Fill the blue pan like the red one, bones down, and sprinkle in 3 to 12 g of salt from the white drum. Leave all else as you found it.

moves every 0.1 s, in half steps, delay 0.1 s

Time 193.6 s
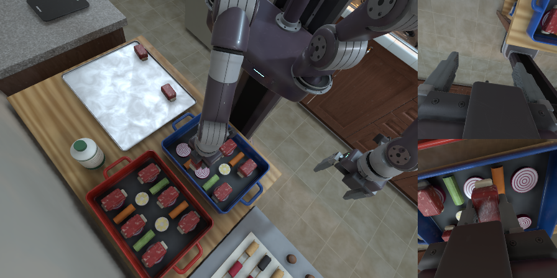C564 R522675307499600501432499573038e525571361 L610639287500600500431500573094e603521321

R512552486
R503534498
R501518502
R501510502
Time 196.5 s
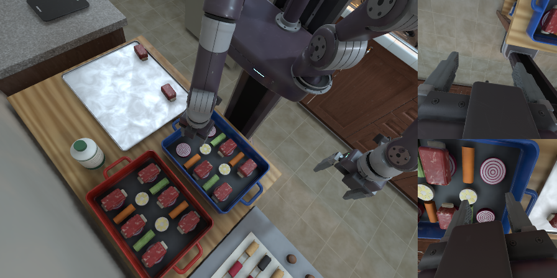C564 R513670329500600499411500546060e520558371 L610639287500600500431500573094e603521321

R474498568500462500500
R474498568501462502500
R474498568501464502500
R475498567500464500500
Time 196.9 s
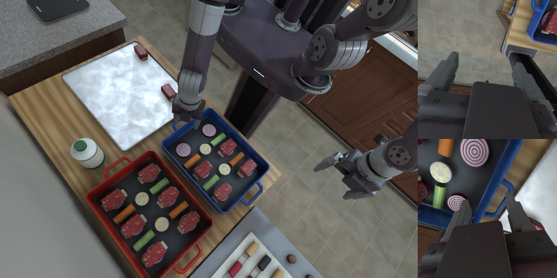C564 R506670344500600499402500518060e516553378 L610639287500600500431500573094e603521321

R474500568502462499500
R472500566503462500500
R474498565501464502500
R474498568500464500500
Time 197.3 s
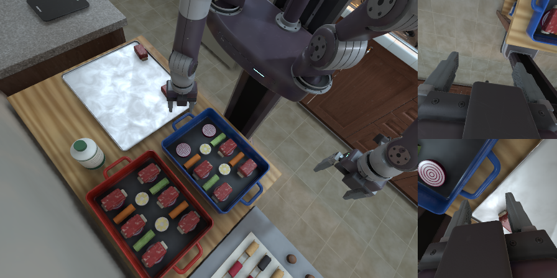C564 R500670358500600500401500490060e511550385 L610639287500600500431500573094e603521321

R472500566500462500500
R474502565501462502500e481496535
R472506566501462502500e478498534
R472514566500466500500e472506529
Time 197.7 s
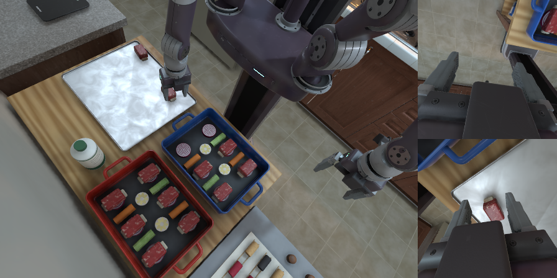C564 R494670372500600499408500462060e506548392 L610639287500600500431500573094e603521321

R473530563500472500500e467522525 Le502500499
R478540554501478502500
R487538532
R495528514
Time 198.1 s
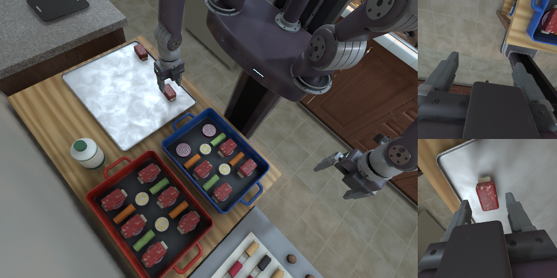C564 R488677385500600499418500442060e499552397 L610639287500600500431500573094e603521321

R498514504500500500500
hold
hold
hold
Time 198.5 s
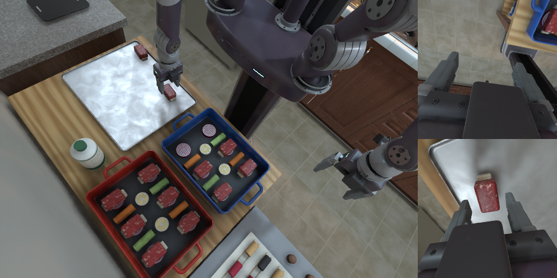C564 R487681386500600500419500441060e497555397 L610639287500600500431500573094e603521321

hold
hold
R500500503
hold
hold
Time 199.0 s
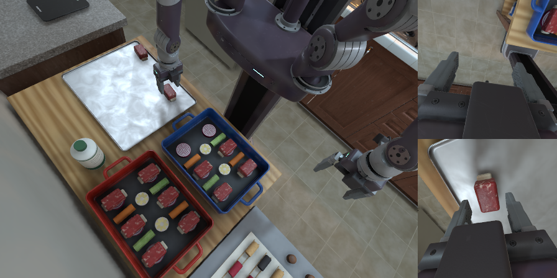C564 R487681386500600500419500441060e497555397 L610639287500600500431500573094e603521321

R498508504
R496520505500498500500
R498532504e496532498 Le502500499
R500538503e500538500 Le502500499
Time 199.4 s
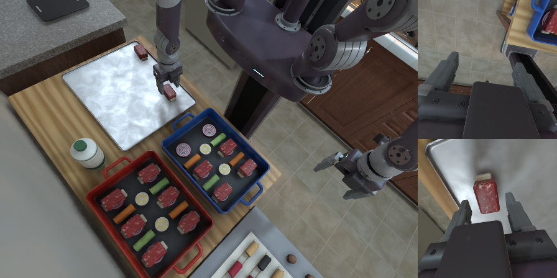C564 R487683387500600500419500441060e496557396 L610639287500600500431500573094e603521321

R500530503e499530498 Le502500499
R502518503
R501508502
hold
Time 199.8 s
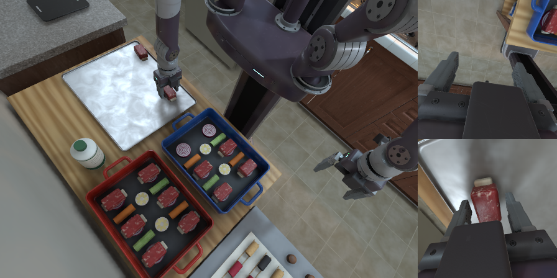C564 R487690387500600500420500441060e496564396 L610639287500600500431500573094e603521321

hold
R500498503500500500475
hold
hold
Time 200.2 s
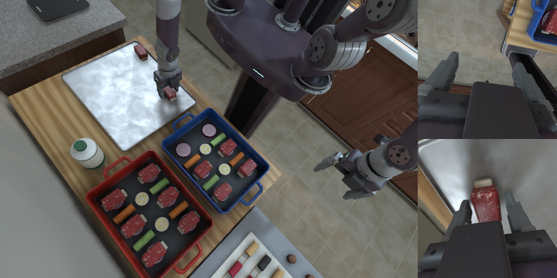C564 R487690387500600500420500441046e495564396 L610639287500600500431500573094e603521321

hold
hold
hold
R501486502 Le503494490
R501468502
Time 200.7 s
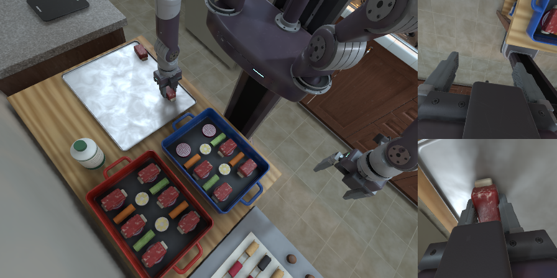C564 R487690387500600500420500441038e495564396 L610639287500600500431500573094e603521321

R505442496
R513424490500502500500
R525430476500512500500
R537446467500522500500
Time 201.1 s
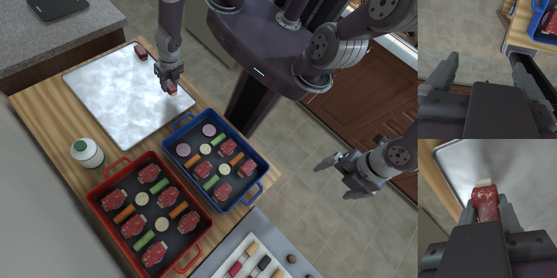C564 R489676385499600500418499442038e499554398 L610639287500600500431500573094e604521319

R538466464500532500500
R535484466502536499500
R533492467500538497500
R533494467499538498500
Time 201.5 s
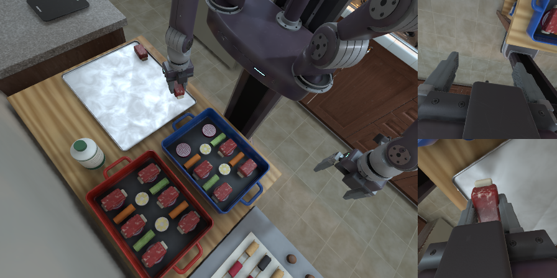C564 R497670377499600501407499464038e508547396 L610639287500600500431500573094e604521319

R534496469500538500500
R534498469500538500500
R536500468497538500500
R535500466497538500500
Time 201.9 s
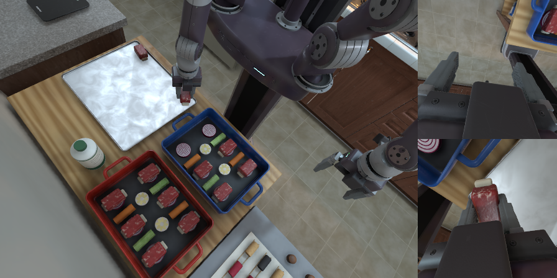C564 R505670370499600501400499492038e513547391 L610639287500600500431500573094e604521320

R533498467499540498500
R534498469499540498500
R534500469500538500500
R536500468500538500500
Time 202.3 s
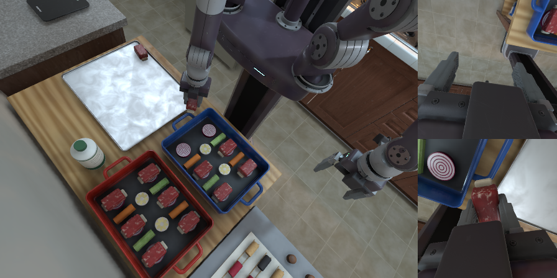C564 R512670363499600500402499521038e518548388 L610639287500600500431500573094e604521319

R535500466499538498500
R533502467499536498500
R533504467499538498500
R533508470497538500500
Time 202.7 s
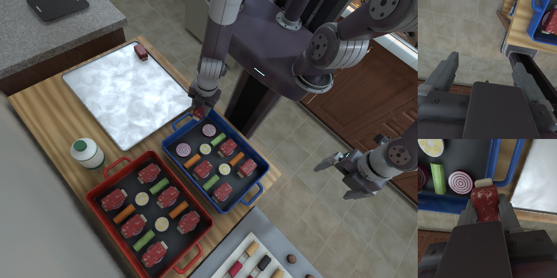C564 R520670355500600501412499548038e523549384 L610639287500600500431500573094e604521320

R533516470498538501500
R534526469500536500500
R529544473499526498500
R523558480499514498500
